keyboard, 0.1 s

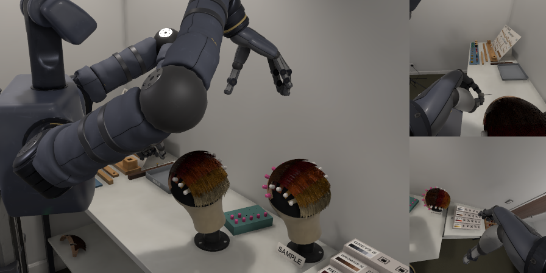R 115 231 897, 0 100 0, 98 0 21, 96, tips 15 -12 123, 21 106 124, 4 106 125, -13 107 122, -28 104 102. L -124 530 1214, 35 83 44, 81 -2 -59, 0, tips 16 -37 124, 16 -58 125, 7 -45 63, -10 -43 56, -22 -42 51. Base. Camera 849, 1 36 93, 100 -3 0

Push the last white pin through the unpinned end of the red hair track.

L> a3 f3 s7 i2 e3 j1
